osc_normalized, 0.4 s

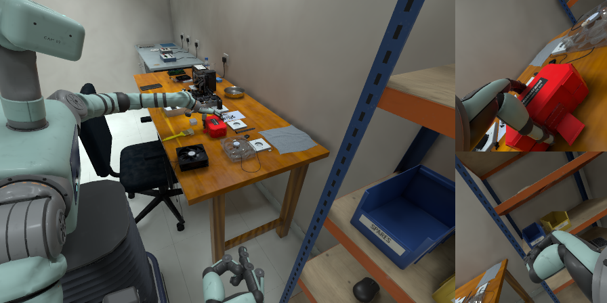R 383 -419 1050, 53 81 -23, 84 -55 0, 0, tips 20 39 68, 14 43 105, 5 37 63. L 678 396 782, 26 -10 -96, -93 23 -28, 81, tips 13 9 103, 17 -96 100, 3 -91 103. Camera 293 -556 1352, 36 72 -59, 90 -44 1

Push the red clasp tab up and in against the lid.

[0.160, 0.191, -0.023, -0.001, -0.003, 0.006, 1.00, -0.003, -0.008, -0.007, 0.001, -0.007, -0.001, 0.000, 0.000, 0.000, 0.010, -0.007, 0.087, 0.000, 0.000, 0.000, -0.85, -0.002, 0.009, 0.002, 0.000, 0.010, 0.000, 0.000, 0.000, 0.000]
